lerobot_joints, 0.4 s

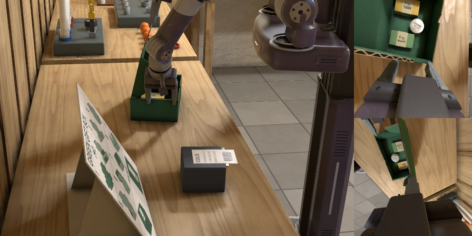R joints -22 26 4 100 -8 38 -62, 488 -36 1104, 23 0 -97, 97 0 23, 0. L joints 6 23 75 50 41 42 -129, 443 128 887, 0 -44 -90, -100 1 0, 71. Torso joints 786. Base. Camera 321 1756 1568, 4 -91 -42, -100 -5 2
{"right_j1.pos": -22.1, "right_j2.pos": 26.5, "right_j3.pos": 4.3, "right_j4.pos": 99.8, "right_j5.pos": -8.1, "right_j6.pos": 37.7, "right_j7.pos": -61.9, "right_grip.pos": 0, "left_j1.pos": 5.7, "left_j2.pos": 23.4, "left_j3.pos": 74.8, "left_j4.pos": 50.2, "left_j5.pos": 40.7, "left_j6.pos": 42.3, "left_j7.pos": -129.2, "left_grip.pos": 76, "t1.pos": 786.4, "forward.pos": 0.0, "left.pos": 0.0, "turn_left.pos": 0.0}

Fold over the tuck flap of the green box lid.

{"right_j1.pos": -23.3, "right_j2.pos": 24.6, "right_j3.pos": 6.7, "right_j4.pos": 104.2, "right_j5.pos": -10.1, "right_j6.pos": 32.1, "right_j7.pos": -59.1, "right_grip.pos": 0, "left_j1.pos": 5.2, "left_j2.pos": 24.7, "left_j3.pos": 74.8, "left_j4.pos": 49.9, "left_j5.pos": 39.9, "left_j6.pos": 41.2, "left_j7.pos": -128.6, "left_grip.pos": 76, "t1.pos": 784.9, "forward.pos": 0.0, "left.pos": 0.1, "turn_left.pos": 0.0}
